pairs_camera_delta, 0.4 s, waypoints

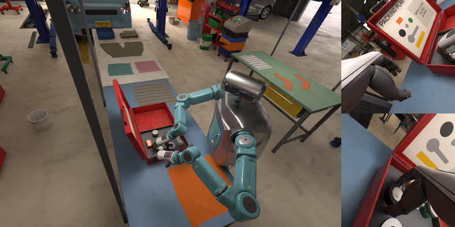R -66 242 1138, -11 70 71, -99 0 -15, 62, tips 15 7 125, 21 83 126, 4 86 125. L -52 267 897, -26 67 70, 93 38 -1, 52, tips 15 -13 125, 21 -80 126, 4 -80 125. Base. Camera 1030, 9 -72 -68

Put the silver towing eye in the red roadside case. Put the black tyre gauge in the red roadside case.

R: position x=-1 y=-3 z=-3 rotation rx=+0.1 ry=-0.1 rz=+0.2 grip=+10 thumb thumb_x=+0 thumb_y=-5 thumb_z=-1 index index_x=+0 index_y=+6 index_z=+0 middle middle_x=+0 middle_y=+4 middle_z=+1 | L: position x=-1 y=+0 z=+0 grip=+1 thumb thumb_x=+0 thumb_y=+0 thumb_z=+0 index index_x=+0 index_y=+0 index_z=+0 middle middle_x=+0 middle_y=+0 middle_z=+0
